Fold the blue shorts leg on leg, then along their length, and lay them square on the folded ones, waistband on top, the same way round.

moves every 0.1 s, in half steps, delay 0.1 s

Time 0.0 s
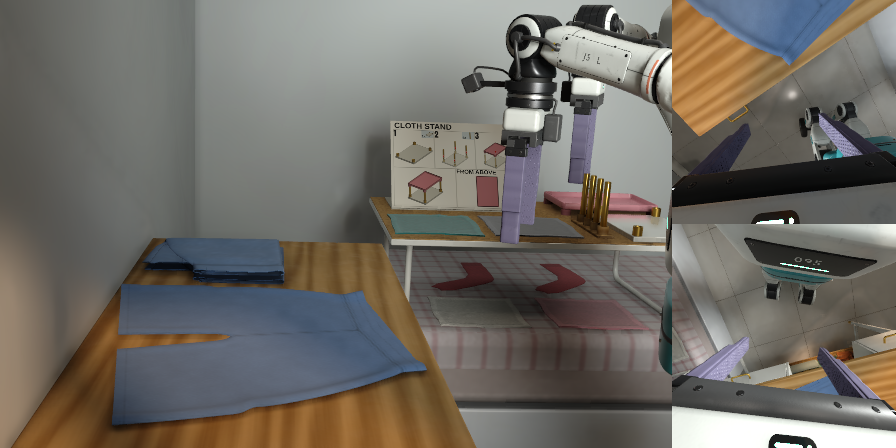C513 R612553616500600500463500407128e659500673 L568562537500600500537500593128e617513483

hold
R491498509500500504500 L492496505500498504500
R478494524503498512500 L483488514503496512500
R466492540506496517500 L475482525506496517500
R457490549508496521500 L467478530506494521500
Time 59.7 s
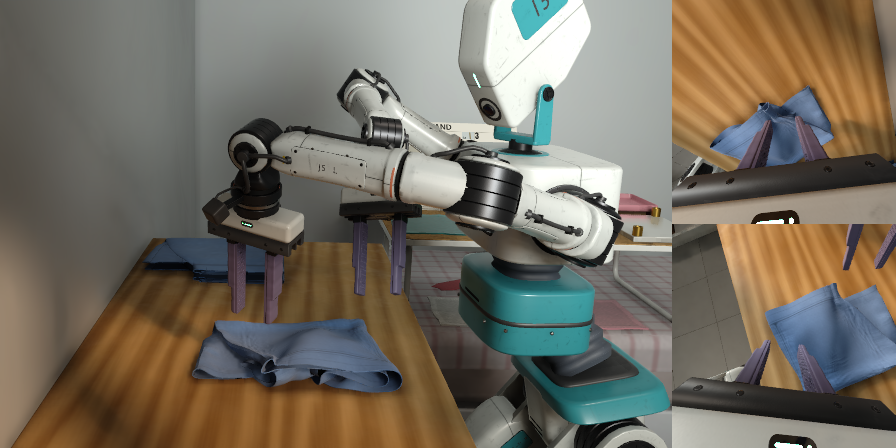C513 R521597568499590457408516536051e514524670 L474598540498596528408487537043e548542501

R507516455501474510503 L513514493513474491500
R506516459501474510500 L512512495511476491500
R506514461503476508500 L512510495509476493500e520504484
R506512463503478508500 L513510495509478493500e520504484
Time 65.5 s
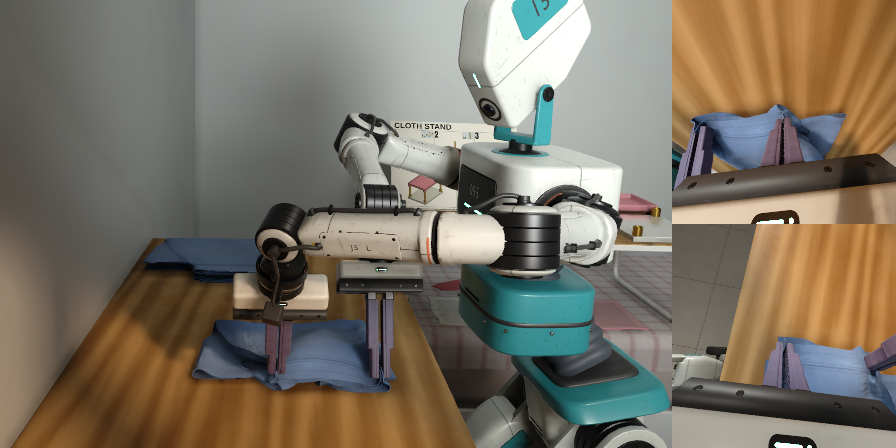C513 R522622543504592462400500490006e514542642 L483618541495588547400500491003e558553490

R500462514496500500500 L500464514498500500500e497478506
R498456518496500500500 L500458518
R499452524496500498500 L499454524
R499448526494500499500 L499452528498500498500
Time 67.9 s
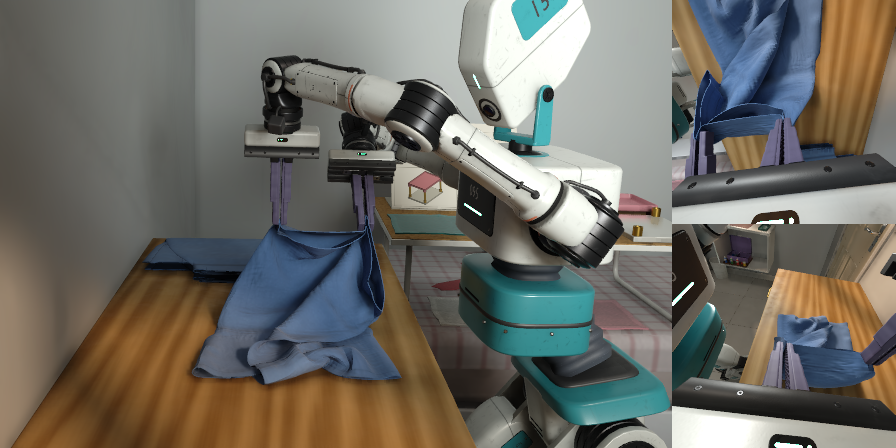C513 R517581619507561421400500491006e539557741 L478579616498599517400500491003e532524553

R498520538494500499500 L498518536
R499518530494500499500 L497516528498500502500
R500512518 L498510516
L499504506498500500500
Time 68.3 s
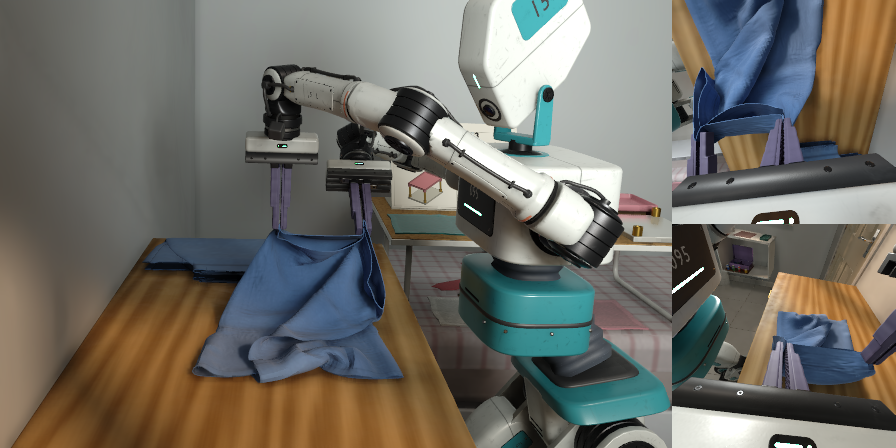C513 R517585628508556417400500491006e549562747 L477584625498599515400500490003e530527561

hold
hold
hold
hold
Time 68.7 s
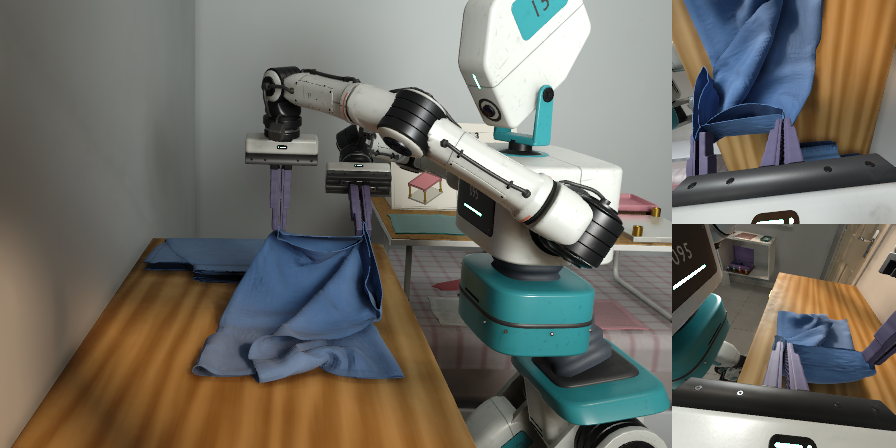C513 R517586629508556417400500490006e550562747 L477584625498599514400500490003e530527563

hold
hold
hold
hold
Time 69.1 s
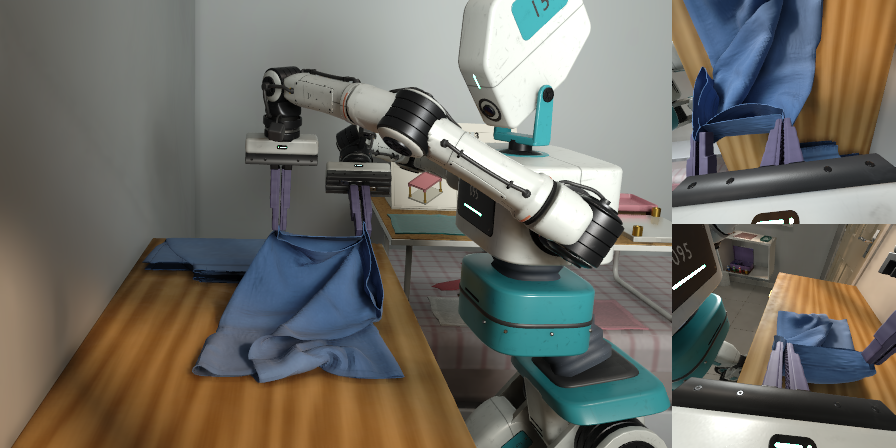C513 R517586629508556417400500490006e550562747 L477584625498599514400500490003e530527563

hold
hold
hold
R499506510 L499506510502500500500
R498514520498500498500 L500514520
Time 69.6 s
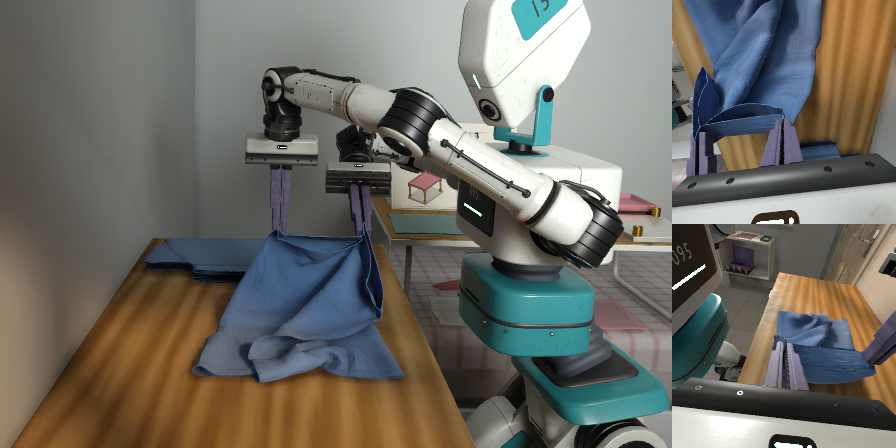C513 R517586629508556417400500490006e551562748 L477584626498599514400500490003e530527563

R499520528496500498500 L499522528502500500500
R500526534496500500500 L497526532504500502500
R498532538496500500500 L498532534504500502500
R497536543494500499500 L498536538504500502500
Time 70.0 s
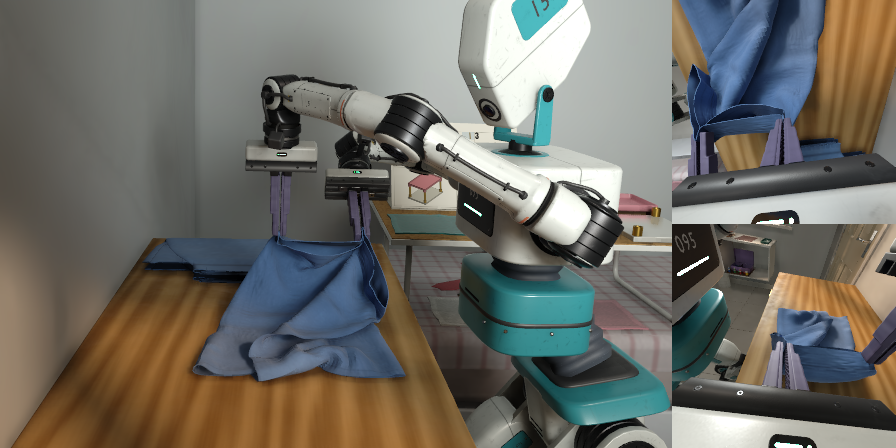C513 R517590634508554416400500491006e557564750 L477589631498599516400500491003e529530566

R497540545494500499500 L498538538504500502500
R499544542496500498500 L498540538506500501500e494518519
R498546540498500500500 L498542536508500501500e495516511
R498546538498500500500 L500542534510500501500
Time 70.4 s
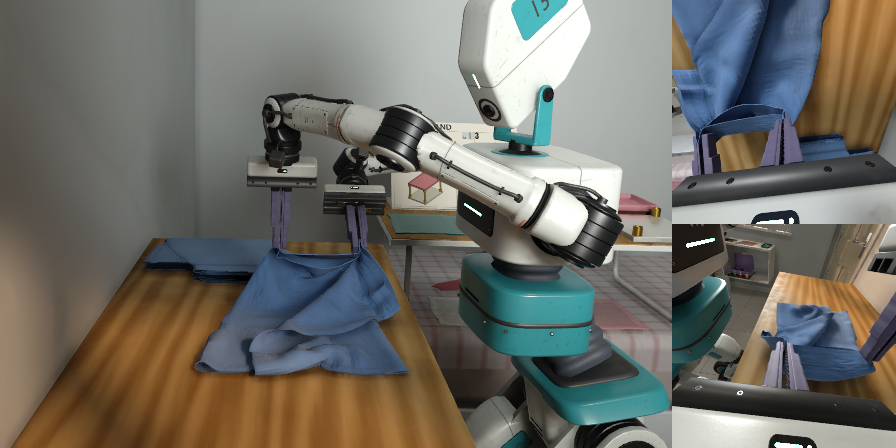C513 R516599644508550413400500491006e566565752 L476597639498598519400500490003e528534570

R500544534498500498500 L499540528508500501500
R499540530498498498500 L499536524508500501500
R499534524 L498530520506500501500
R498530518500500500500 L500522514504500502515
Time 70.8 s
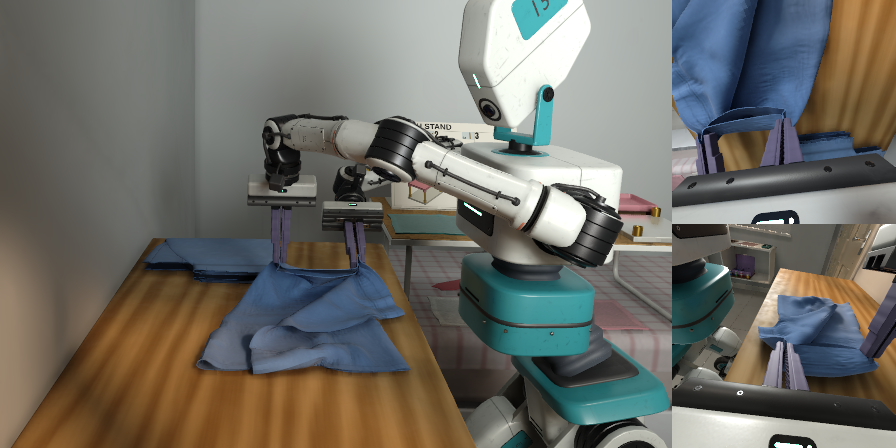C513 R516609651509547412400500490006e571565753 L476606646498597525400500491003e526539571

R498532518 L501512506502500500500
R498536522 L500504502502500500533
R500532522500500500500
R500528518 L500498500500500500511
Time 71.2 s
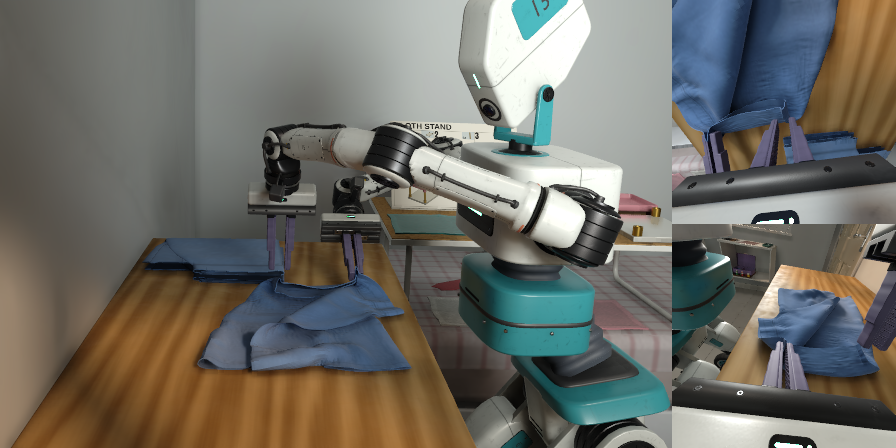C513 R515616655509547412400500490006e571565753 L476609648497596528400500491030e525541571

R499520512 L500488496
R499512508502500500517 L499476492
L501464488
R498502502500500500538 L503454488
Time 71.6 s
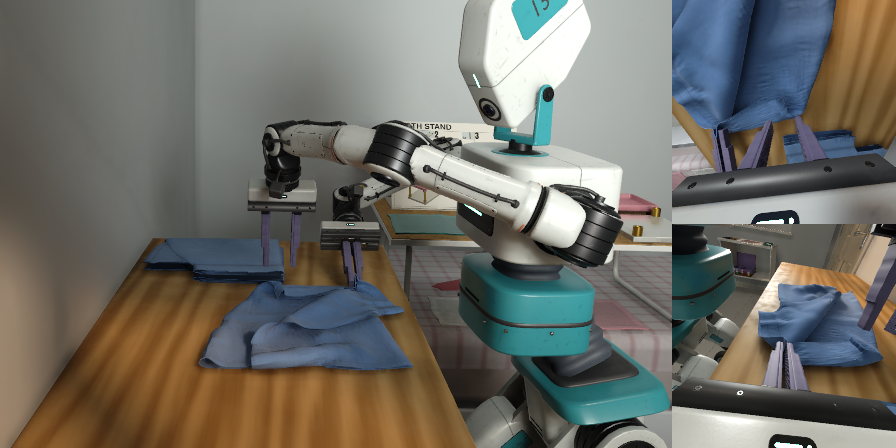C513 R515620658509546412400500490006e571565753 L476606647497596528400500491041e525540570

L502446486
R500500504502500500540 L500444484500500500505e512470495
R500488514 L500440484
R499474526502500502500 L502440484500500500507
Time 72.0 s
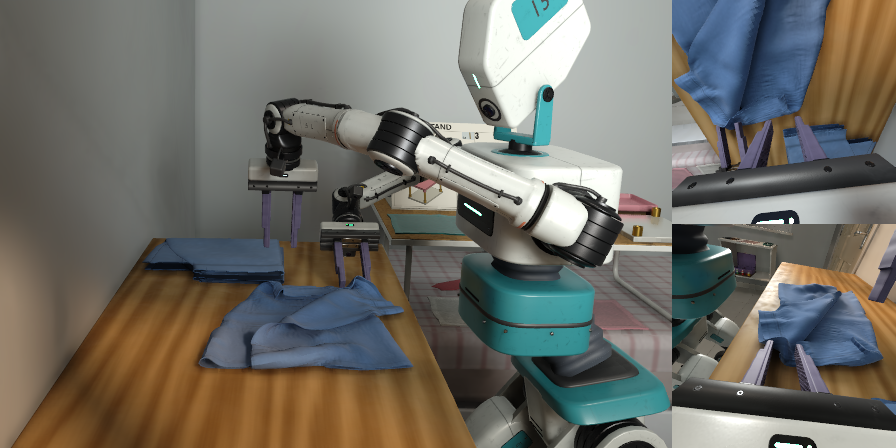C513 R515620659509547412400500490049e572565753 L476594643497596528400500491041e528533568

R498454534512500501500 L502448484
R496434539522500502500e530498503 L502456486500500500507
R498424538526500503500e521502504 L501466490
R499428530524500501500e504504500 L501476494
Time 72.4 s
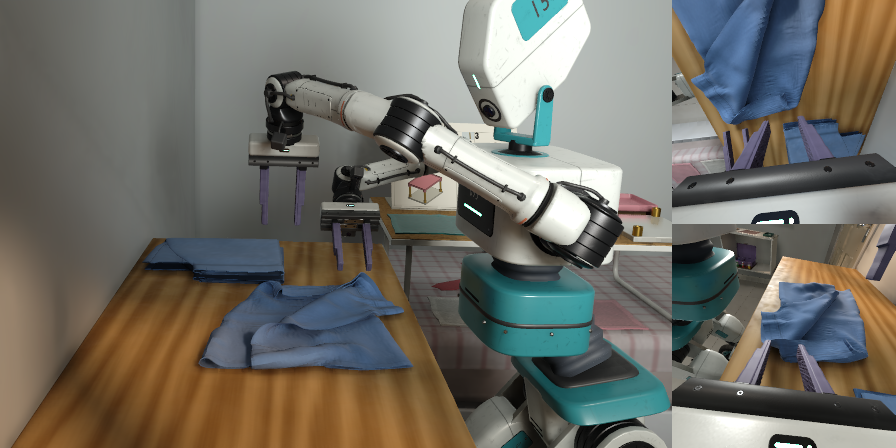C513 R515608667508557418400500490049e578564753 L477583640497596528400499491051e530529567

R498456516514500500500 L500488498
hold
R500500500500500500500
hold
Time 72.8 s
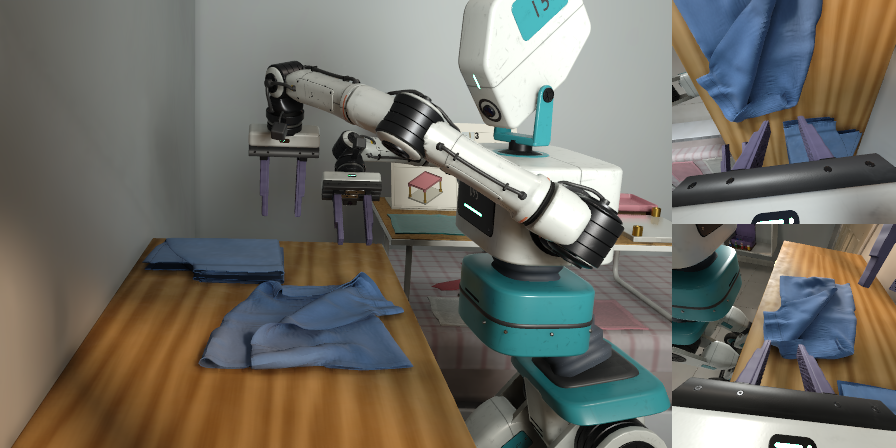C513 R514600670507564424400500491049e578564753 L477580640497596528400500491051e530529567

hold
R501500494504504498500 L499504488
R503502488508510495500 L499508476498500500500
R504502483509514493500 L501510468
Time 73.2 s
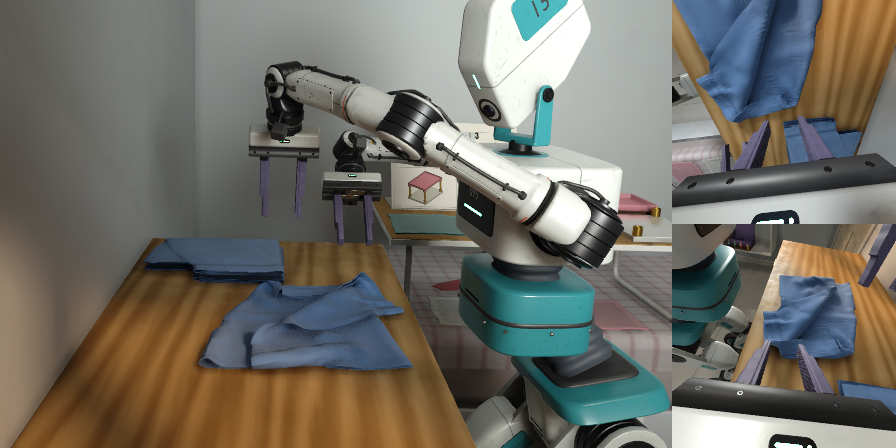C513 R514601670506565424400501492049e578564753 L477581639497596528400500491051e530528566

R504502483509516493500 L501510468
R504502481511516493500 L498510466500502498500
R504502479511516491500 L498512462e501496468
R506504477513518491500 L500514458498500500500
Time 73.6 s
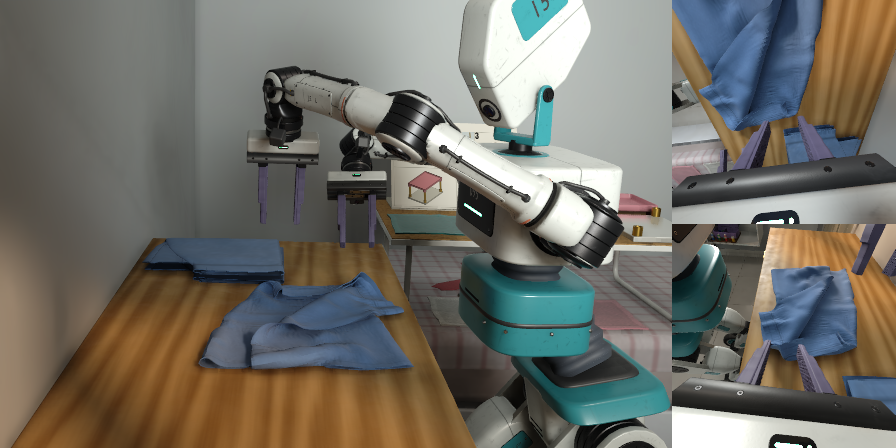C513 R515601666502571429400506504049e577564753 L477583632497596527400500491051e529528559

R508504477515520490500 L501512456498502500500
R507502475515522490500 L501512454
R507502475515524488500 L499514450
R509504473515524488500 L498516448498500500500
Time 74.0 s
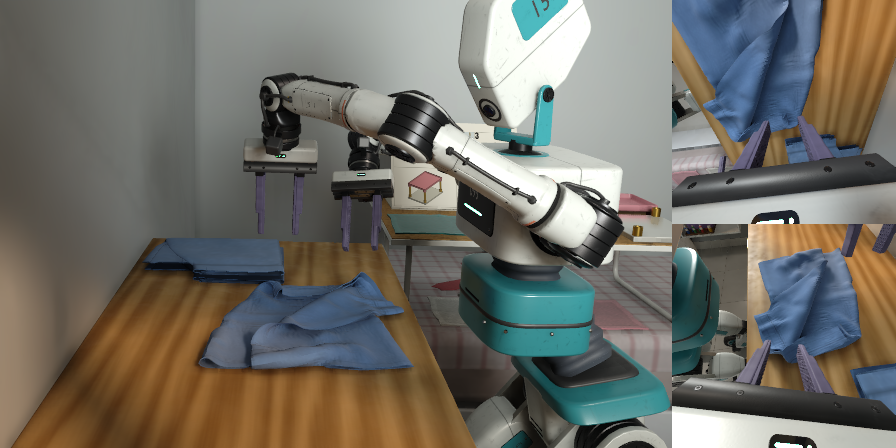C513 R517602661497578438403512520049e573563753 L477586622498596526400500492051e530528550

R509504473517524486500 L498516446
R509504473517526486500 L498516446498502498500
R509502471517526488500 L498518444e508502461
R511504471519526486500 L500518444498502500500
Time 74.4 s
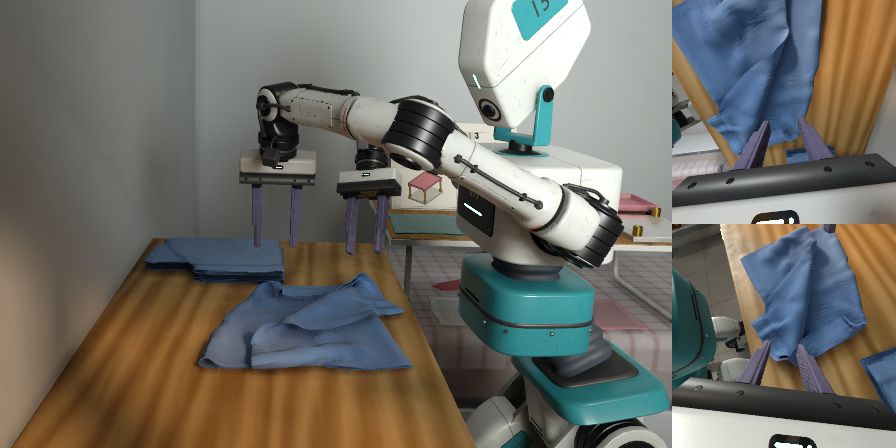C513 R519603655494586449410518540049e562563751 L476589610498597526400500493051e531529540

R511504471519526486500 L500516442498502500497
R511504471519528486500 L498518442498502500500
R511502471519528486503 L500516442
R511502473519526486500e422474448 L500516442498500500500
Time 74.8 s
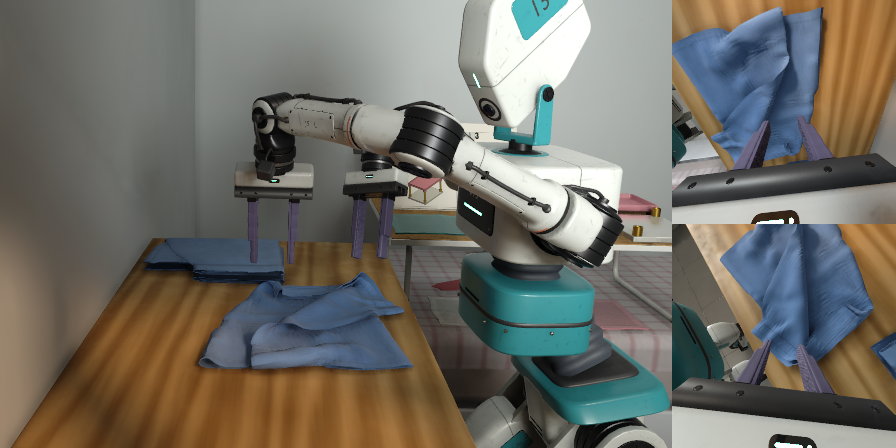C513 R521603649494593463422519559049e543561744 L476593597498597525400500494051e533530530

R511502473517526488500e432470445 L498518444498502498500
R511502473517526488500e435472439 L498518446498502498500
R511502473517526488500e441472438 L500516446
R513502474517524488500 L500516448498502500500
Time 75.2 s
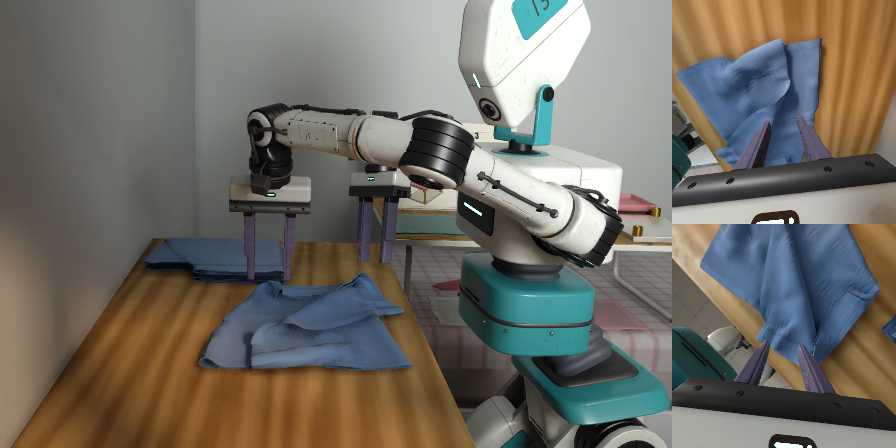C513 R524604642498598479439516578052e524553728 L476597583499597523400500495048e536534520

R513500474517524488500 L499514450
R512500477515522488500 L499514452e512504479
R510502479513520491500 L499514454498500500500
R510500479513520491500 L500510460498502500500
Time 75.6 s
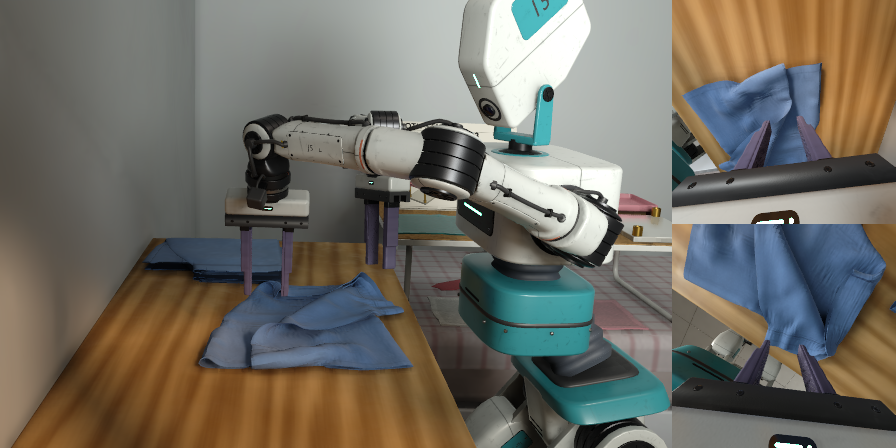C513 R526604636504600491455510589052e515549715 L476601572499597523400500496048e539535515

R512500479513518491500 L500510460
R510500481511516493500 L498512462498500500500
R508500483509516493500 L498512466498500500500
R506500485509514493500 L501508472
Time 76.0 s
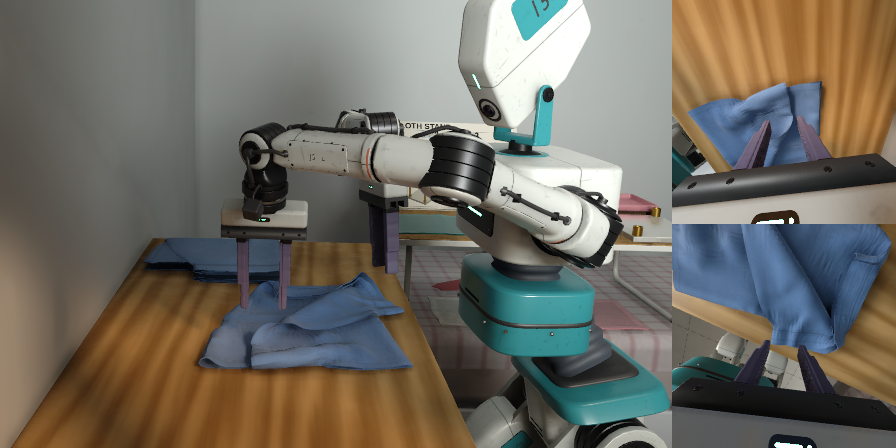C513 R529604632509600499467504594052e512546707 L475603564499598522400499497048e541537512

R507500487508512495500 L499506476
R505500491504506498500 L500504486
L500502496
hold
